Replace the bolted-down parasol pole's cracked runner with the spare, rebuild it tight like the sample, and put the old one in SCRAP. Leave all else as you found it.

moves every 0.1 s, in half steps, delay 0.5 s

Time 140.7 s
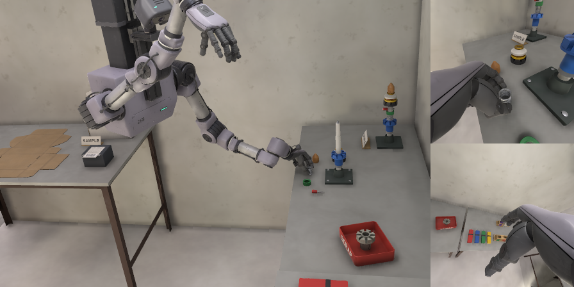C526 R491592575500600500576500435096t515488623i526605624m505606625r484606622l460602603e437609620 L574787738546587480460500408033t515477624i523429625m505430625r489460566l473462560e469735760

Lt500493498i500501499m500503499r500500498l500500498
Lt501490498r500500497
L502496500i500503499m500504499l500500497
L504480499500502500500r500500497
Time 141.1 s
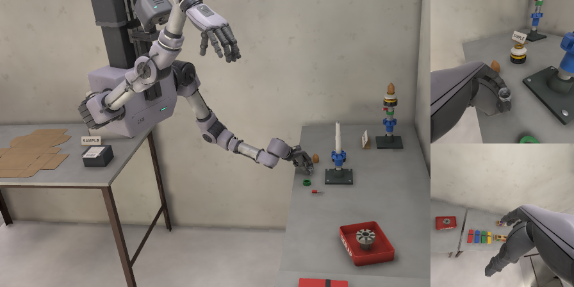C526 R491592575500600500576500435096t515488623i526605624m505606625r484606622l460602603e437609620 L574788738546587480460500408025t515474625i522433625m505435625r489460566l473462560e469735760

L506458497500506500500t500493499i500505500r500500497l500500498
L509430495500506500500l500500498
L513410492500504500500r500500497l500500498
L517398490
L518398487500502500500t501492498i500503499m500504498r500499498l500499498
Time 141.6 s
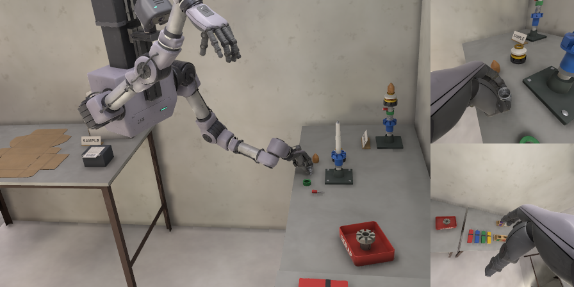C526 R491592575500600500576500435096t515488623i526605624m505606625r484606622l460602603e437609620 L574787738546587480460500408024t515473624i522433625m505435626r489460564l473462558e469735760

L520396487
L522400487
L524400484r500499499l500499499
L528398484
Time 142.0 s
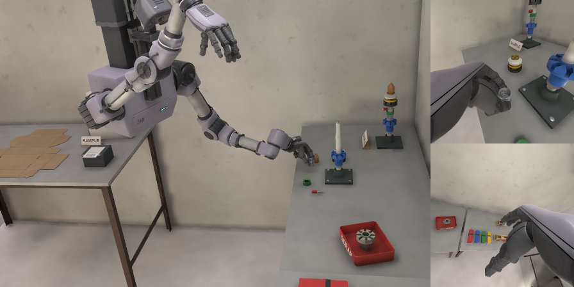C526 R491592575500600500576500435096t515488623i526605624m505606625r484606622l460602603e437609620 L576774737545587479457500410023t515473625i522434626m505436626r489460560l473462555e472733764

L532398483498498498500
L534402483
L537404478500498500500
L541406476500496500500
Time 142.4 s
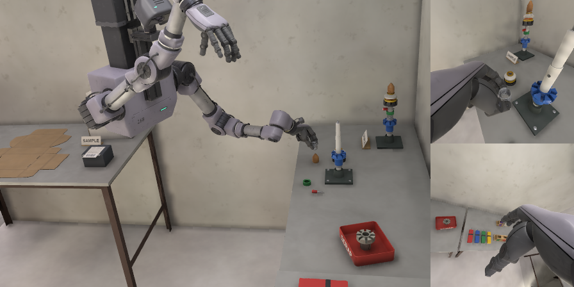C526 R491592575500600500576500435096t515488623i526605624m505606625r484606622l460602603e437609620 L580751734545587478457500410023t515473624i522434625m505436625r488459559l473462553e481729766

L547416473500496498500
L553424472500496498500
L551454474
L544488480
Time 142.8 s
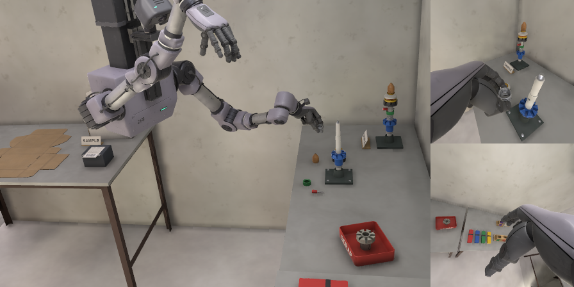C526 R491592575500600500576500435096t515488623i526605624m505606625r484606622l460602603e437609620 L586730731546586478457499410023t515473624i522433625m505436625r488458558l472461552e493724761

L529518488502498498500
L515532494
L506524499
L502510500
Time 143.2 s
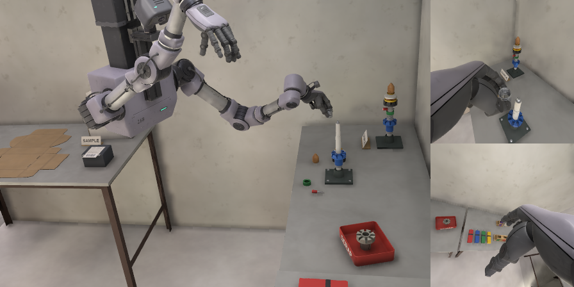C526 R491592575500600500576500435096t515488623i526605624m505606625r484606622l460602603e437609620 L596711725547586479460499409023t515473624i522433625m505436625r488458558l472461552e505717746

L500500500
hold
L500502500
L500512498
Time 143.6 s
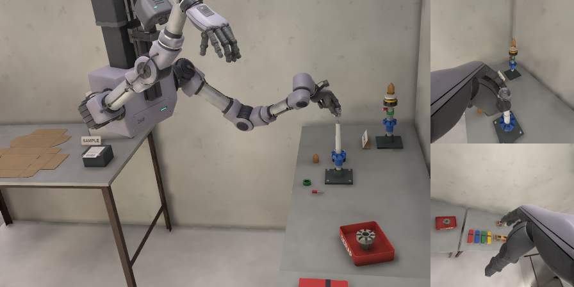C526 R491592575500600500576500435096t515488623i526605624m505606625r484606622l460602603e437609620 L603713722547586480461500408023t515473624i522433625m505436625r488458558l472461552e507715739

L497522496502500502500
L498526498
L498530500502500502500
L500536502
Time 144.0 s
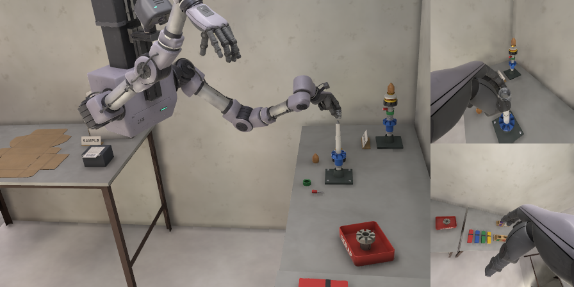C526 R491592575500600500576500435096t515488623i526605624m505606625r484606622l460602603e437609620 L603714722548586480461500408023t515473624i522433625m505436625r488458558l472461552e507715739

L500544500
L500552500
L500560500
L500550500
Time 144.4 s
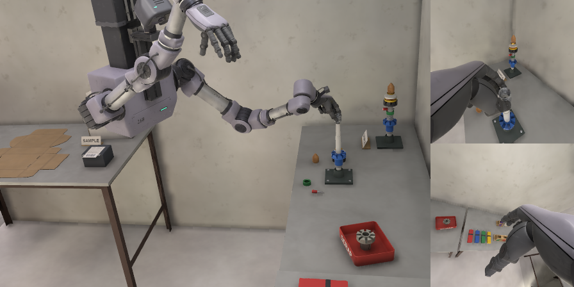C526 R491592575500600500576500435096t515488623i526605624m505606625r484606622l460602603e437609620 L603719722547586481461501408023t515473624i522433625m505436625r488458558l472461552e506717739

L498538500
L500532500
L500538500
L500552500
